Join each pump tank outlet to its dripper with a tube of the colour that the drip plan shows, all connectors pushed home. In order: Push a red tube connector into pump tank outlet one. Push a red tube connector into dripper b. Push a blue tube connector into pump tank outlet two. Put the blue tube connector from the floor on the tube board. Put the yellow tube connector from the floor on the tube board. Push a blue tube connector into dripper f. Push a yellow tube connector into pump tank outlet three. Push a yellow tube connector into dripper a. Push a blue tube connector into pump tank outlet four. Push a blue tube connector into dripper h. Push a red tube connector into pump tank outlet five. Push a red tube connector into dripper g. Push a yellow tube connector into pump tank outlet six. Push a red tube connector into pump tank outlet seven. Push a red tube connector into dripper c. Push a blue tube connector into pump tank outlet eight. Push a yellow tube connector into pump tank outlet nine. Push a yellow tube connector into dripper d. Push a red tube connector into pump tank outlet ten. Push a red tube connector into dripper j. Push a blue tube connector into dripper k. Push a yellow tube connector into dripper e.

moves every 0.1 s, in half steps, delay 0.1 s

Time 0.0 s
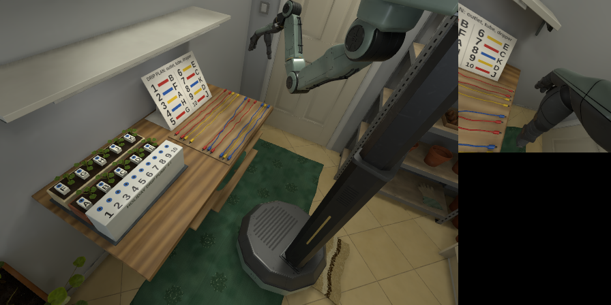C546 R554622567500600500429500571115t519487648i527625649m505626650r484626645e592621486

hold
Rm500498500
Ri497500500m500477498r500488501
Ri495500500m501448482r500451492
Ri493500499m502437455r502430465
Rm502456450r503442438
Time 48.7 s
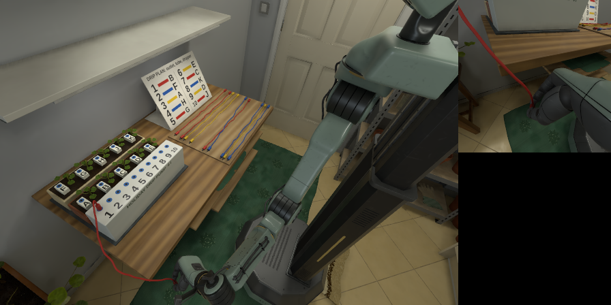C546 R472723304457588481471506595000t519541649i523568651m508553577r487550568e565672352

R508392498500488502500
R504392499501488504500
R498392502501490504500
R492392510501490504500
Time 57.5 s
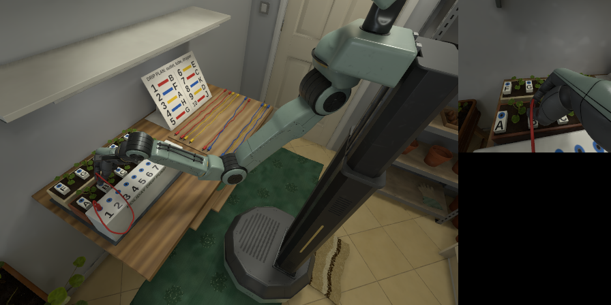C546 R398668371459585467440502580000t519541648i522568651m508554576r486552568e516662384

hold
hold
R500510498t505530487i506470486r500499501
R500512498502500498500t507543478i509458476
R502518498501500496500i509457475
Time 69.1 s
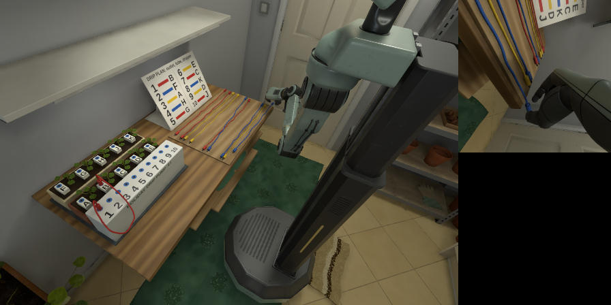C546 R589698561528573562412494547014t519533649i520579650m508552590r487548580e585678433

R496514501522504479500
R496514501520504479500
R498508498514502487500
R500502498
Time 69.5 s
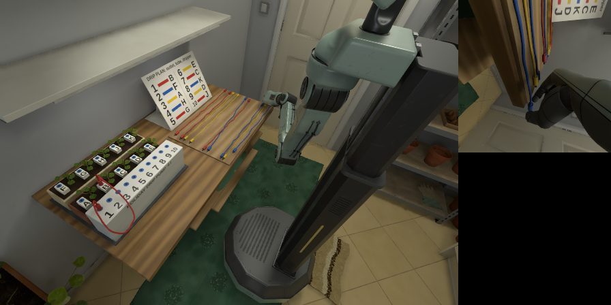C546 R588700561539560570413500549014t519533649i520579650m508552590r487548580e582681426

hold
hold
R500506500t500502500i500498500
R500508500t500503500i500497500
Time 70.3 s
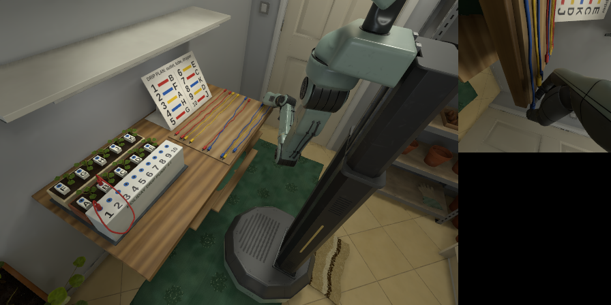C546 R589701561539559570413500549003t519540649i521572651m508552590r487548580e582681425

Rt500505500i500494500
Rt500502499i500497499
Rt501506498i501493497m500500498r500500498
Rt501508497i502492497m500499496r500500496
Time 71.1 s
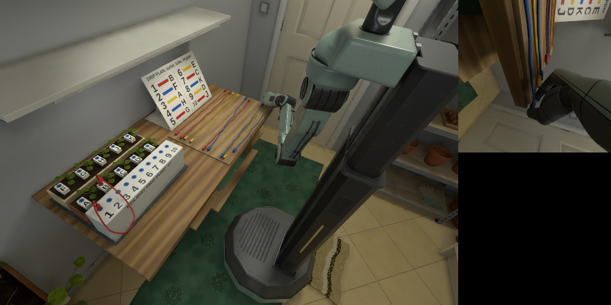C546 R589701561539559570413500549000t519542649i521570651m508552584r487548574e582681426

Rm500500496r500501497
R500494500498500500500t501510497i502489496m500500496r500501497
R500470500495502503500t501514496i502486495m500500496r500501497
R497442497490504508500i502486495m500501497r500501497
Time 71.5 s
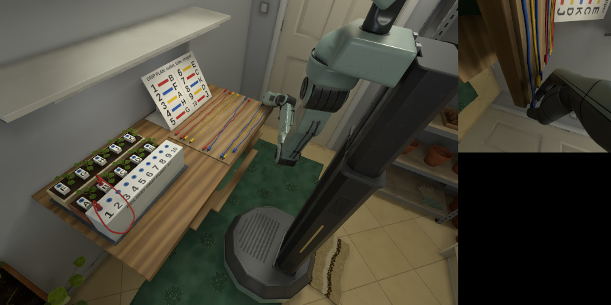C546 R589698561539561569413500549000t519542649i521569650m508552579r487549570e583681427

R493422487481504516500t502515495m500501498r500501498
R490410480474506520500m500501498r500502498
R487404476472506522500
R486404472470506523500
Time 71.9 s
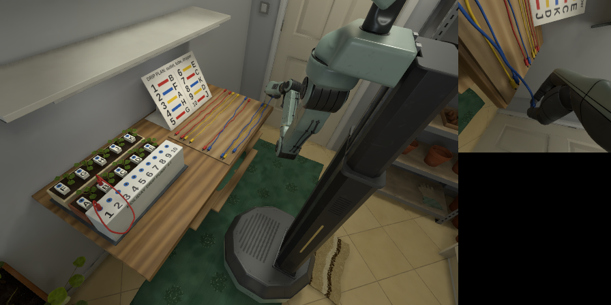C546 R586680557532576556415496553000t519543648i521569650m508553576r487551567e585677438

R486406470468508523500
R484404471468508523500
R479404468470506523500
R476404464471506525500
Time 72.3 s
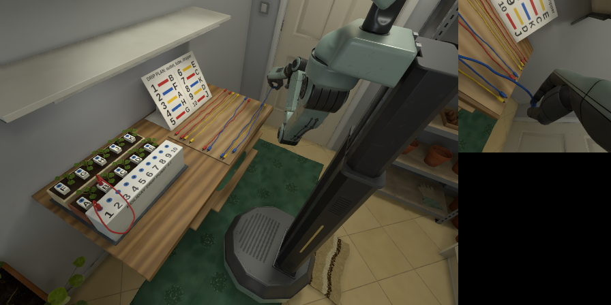C546 R582660549519591536419494558000t519543648i521569650m508553576r487552567e588668454

R473406461477506527500
R473412461484508530500
R471420459491506533500
R471424459495504536500
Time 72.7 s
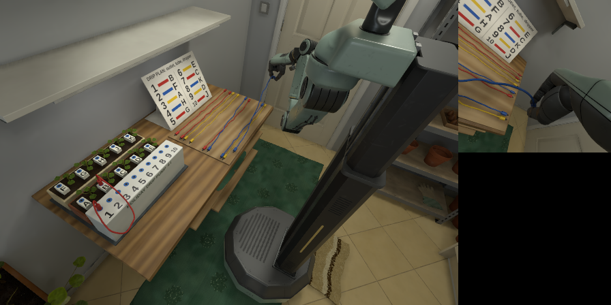C546 R574640540500597525424484563000t519543648i521569650m508553576r487552567e592660463

R469430460496502538500
R467430460492500539500
R467430460488498537500
R465430460485496536500
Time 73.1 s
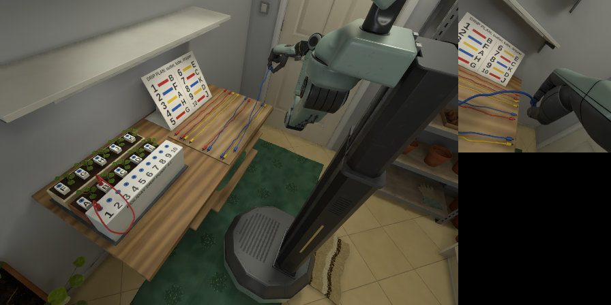C546 R566625530474594520432467565000t519543648i521569650m508553576r487552567e596658466

R463430461483494534500
R463430459478494533500
R463426459476494530500
R460426457473492528500
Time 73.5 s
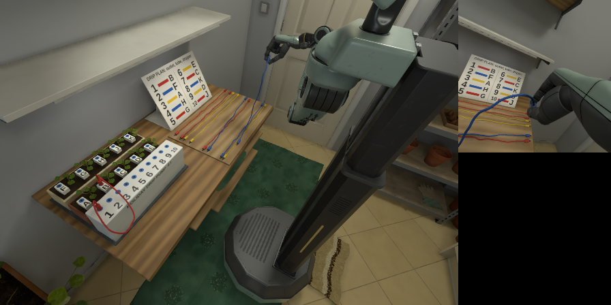C546 R557609521451587505438462568000t519543648i521569650m508553576r487552567e599652471

R458424458471492527500
R456424458470492523500
R454422457467490519500
R459430460471492516500
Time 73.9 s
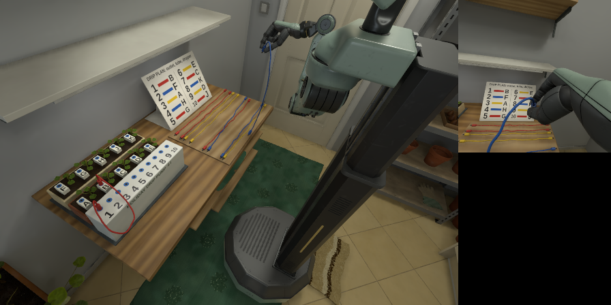C546 R547591510438576483440467573000t519543648i521569650m508553576r487552567e598643479

R477458476484496510500
R494486491
Rt502511497i502488496m500501500
Rt502507498i501492497
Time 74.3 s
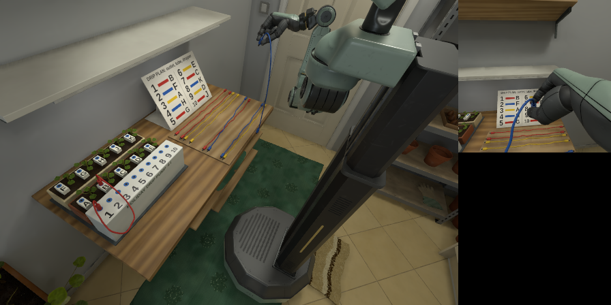C546 R544585507435572476440470574000t519543648i522569650m508554576r487552567e597639481

Rt502505499i501493498r500500501
Ri501494498m500500501 B495500500
Rt502507498 B484500500
Rm500499501r500499501 B470500500
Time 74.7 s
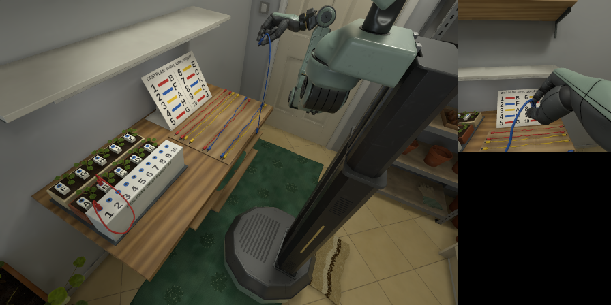C546 R545586506435572476439470574001t519541649i522569650m509554576r487552568e600640480

B460500500
B456500500
B460500500
B471500500
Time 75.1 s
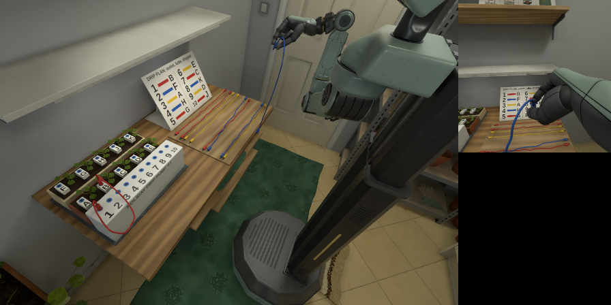C546 R563585496435572476440470574001t520542649i522569650m509553577r487551569e616640471

B486500500
hold
hold
hold
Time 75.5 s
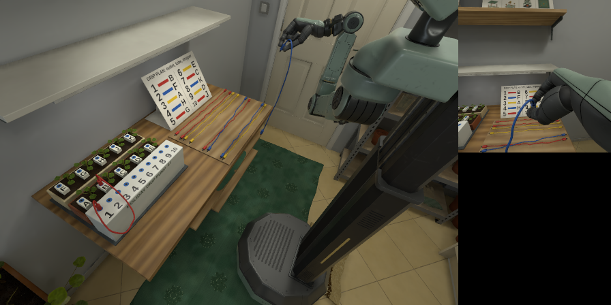C546 R565586495435572476440470574000t520542649i522569650m509553577r487551569e619640470

hold
hold
hold
hold
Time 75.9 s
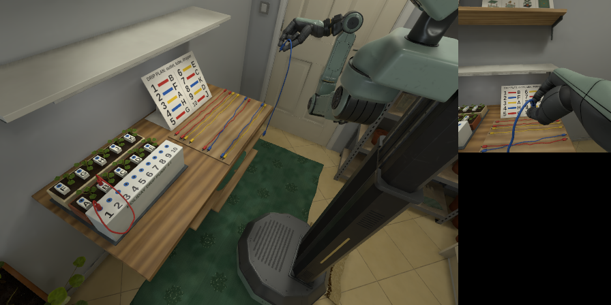C546 R565586495435572476440470574000t520542649i522569650m509553577r487551569e619640470

hold
hold
hold
R463500471
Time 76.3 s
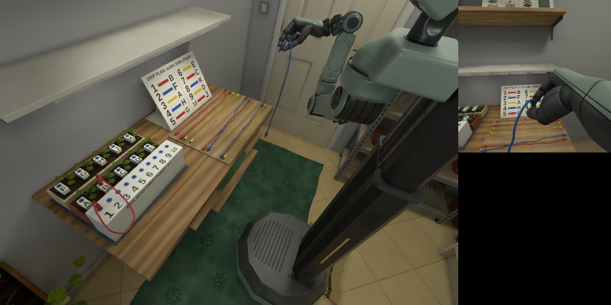C546 R565586495435572476440470574000t520542649i522569650m509553577r487551569e619640470

R426500442500498502500
R412500431498496502500m500500501
R414500431498496502500t501508498i501492498
R418500434497494505500t501510497i501491497m500501499r500501499
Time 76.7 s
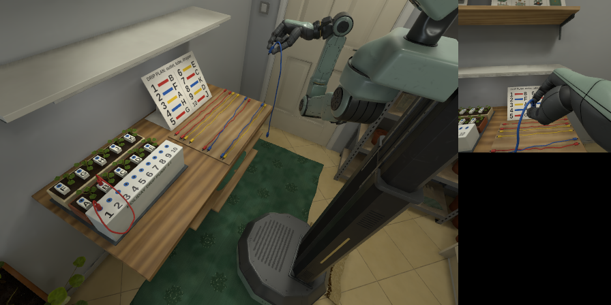C546 R548586481434571475439469573000t520542649i522569650m509553578r487551569e606643470

R419500436497494505500t502511497i502490497
R418500434495492505500t502513496i502488496
R418500432495490505500t502511497i501490497
R420500431495490505500t502512496i501489496
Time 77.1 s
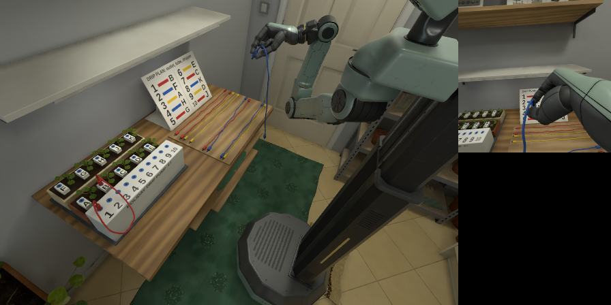C546 R529586466434568468436469570000t519542648i522569650m509554576r487552568e589645467

R422500431493490506500t502508498i501493498m500500499r500500499
R427502426491488506500t502507498i501494498m499500500
R430502423491486506500r500500501
R434500420490482502500m500499501
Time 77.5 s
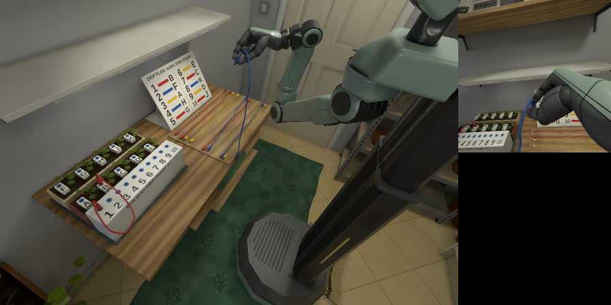C546 R512586450434563458430471566001t519542649i522569650m508554576r487552567e571648460

R439500417488480501500t502508498i501493498
R445500414485478499500t502510497i501491497
R450500408485478499500t502511497i501490497m500501499r500500499
R457500405485478499500t502513496i502489496
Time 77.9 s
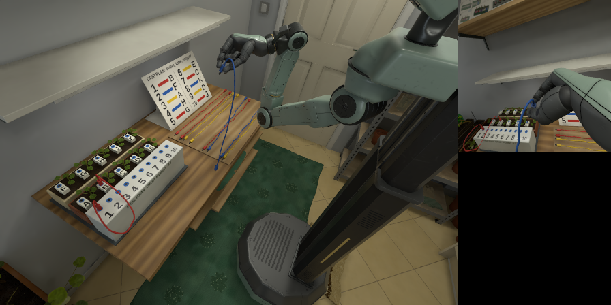C546 R500586429443558442420478556000t520542648i522569650m508554577r487552568e556648451

R463500404485476497500t502514496i502487496
R469500402485476495500
R477502401487476495500
R483502399487476495500
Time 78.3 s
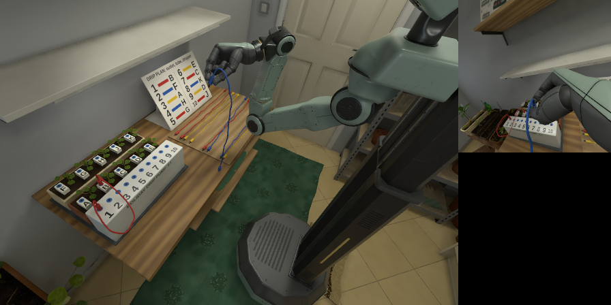C546 R493586407457553427410486542000t519542648i522569650m508554576r487552568e544650440

R488500398486476493500
R492500397486476491500
R494502397488476492500t502514496i503485495
R498502396488478492500
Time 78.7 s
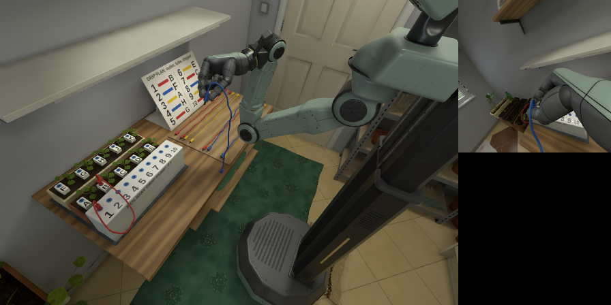C546 R492586383475547415404495526000t519542649i522568650m508554576r487552568e535651426

R500500396488480492500
R500500396491482494500
R498502396492484493500t501513496i501487495
R499510398494486491500t502515496i502486495
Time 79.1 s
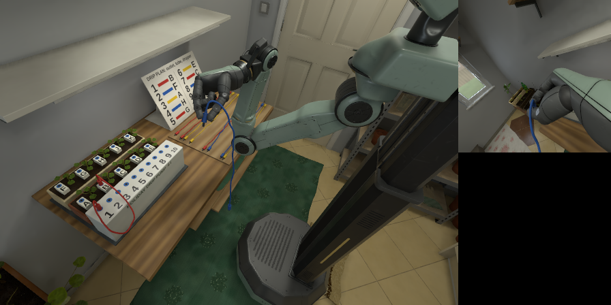C546 R492586359490541409401502512000t519542649i523568650m508554576r487552568e529652409

R500524404496490491500i502486495
R501550428503492495500t502515495
R501572455509494496500
R500584482506502491500
